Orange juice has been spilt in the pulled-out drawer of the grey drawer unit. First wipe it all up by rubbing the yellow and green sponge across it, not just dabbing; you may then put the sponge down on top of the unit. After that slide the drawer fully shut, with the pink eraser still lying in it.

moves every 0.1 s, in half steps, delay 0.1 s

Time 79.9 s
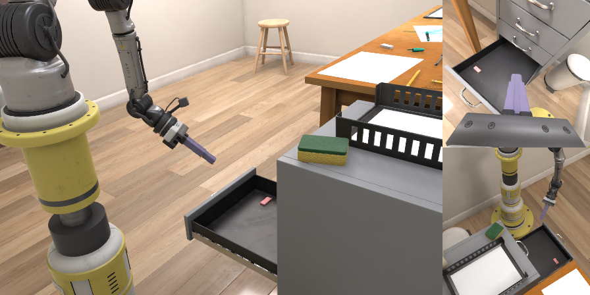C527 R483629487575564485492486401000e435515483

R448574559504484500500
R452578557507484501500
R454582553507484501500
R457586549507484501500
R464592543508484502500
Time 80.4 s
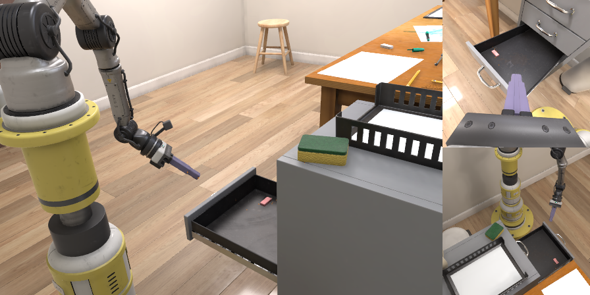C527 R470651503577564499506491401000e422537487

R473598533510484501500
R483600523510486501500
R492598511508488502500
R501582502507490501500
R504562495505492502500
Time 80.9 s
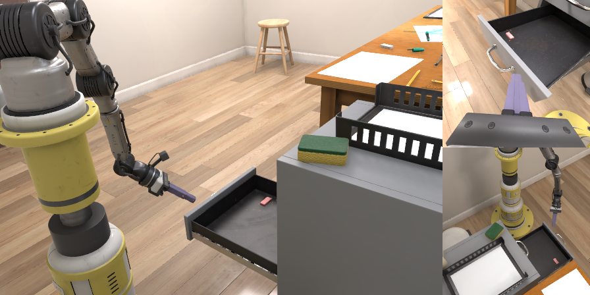C527 R465677509576564512518498402000e418564481

R503534498
R502512499
hold
hold
R513500490e508502486
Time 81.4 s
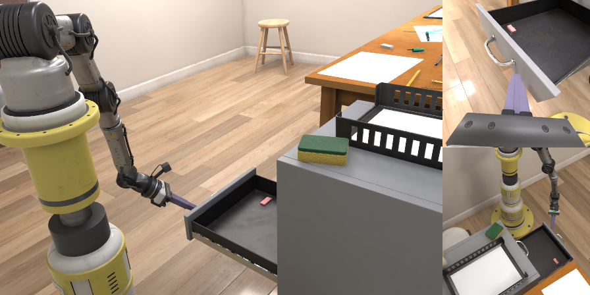C527 R465683509575564516521500402000e418573477

R525500479e519502476
R535500469
R546498463502502499500
R563498449501506497500
R572500439499508498500
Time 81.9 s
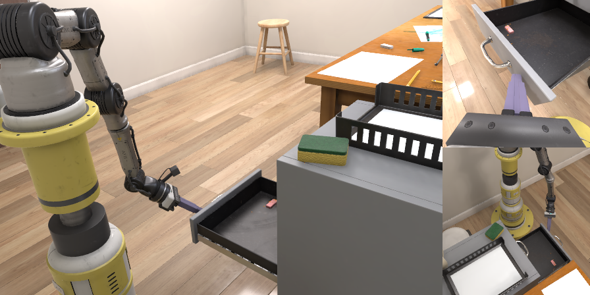C527 R474683502575565516520501402000e424573472

R579500433499508498500
R581500432500508500500
R580498430500508500500
R580498430499508498500
R580500430499508498500
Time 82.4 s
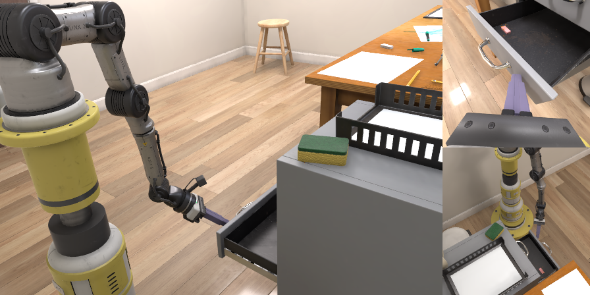C527 R495683484576565511514501401000e440571464

R580500430497508499500
R580500430498508501500
R580500430500508500500
R577500432499508498500
R573498434499508498500
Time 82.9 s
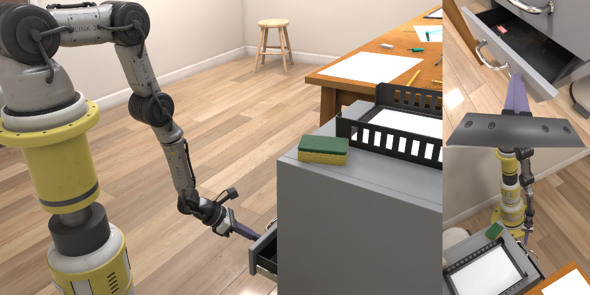C527 R517683466576564507508501400000e456572451

R565500443497508499500
R553500452497508499500
R536500466500504500500e529500482
R526500476
R520500482
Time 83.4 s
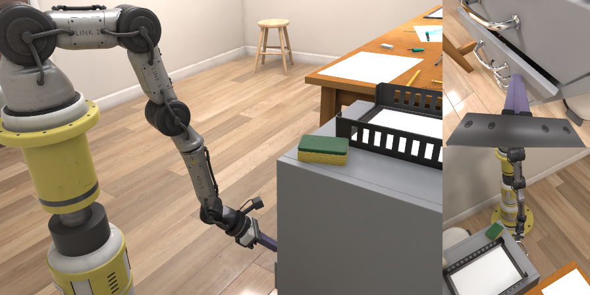C527 R531683454576564503504500400000e466573441

R516500484
R512498493
hold
hold
R498500501
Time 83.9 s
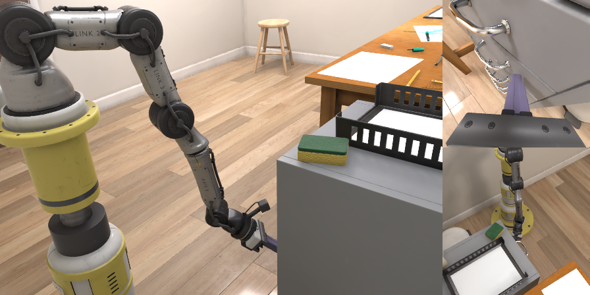C527 R534683451577564503503500400000e468573439

hold
hold
R484494516500500500512
R466484530500500500540
R456470536e473466533
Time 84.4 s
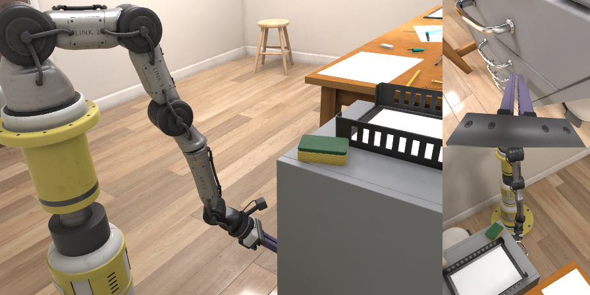C527 R531682453577564503503500400013e467572440

R451458539500500500540e467456532
R455450539500500500533e468448534
R459452534500500500531e474450531
R469462526e479462523
R480476518e485474515
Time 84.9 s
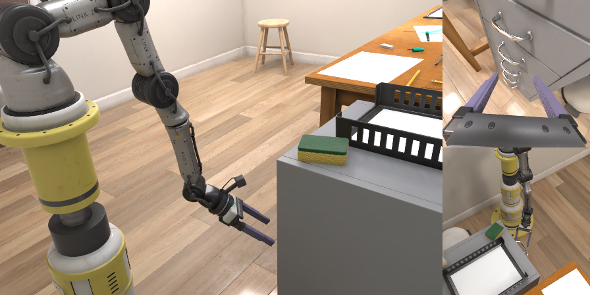C527 R519670463577564503503500400080e460560449

R491488508
hold
hold
hold
hold
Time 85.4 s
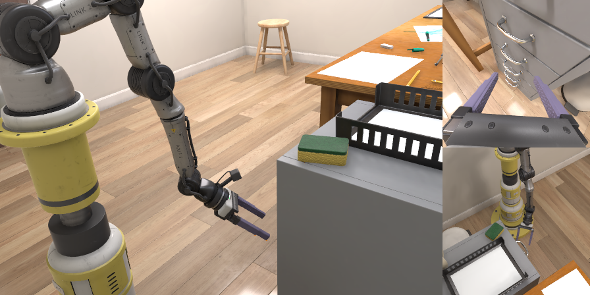C527 R518668465577564503503500400080e458557451

hold
hold
hold
hold
hold
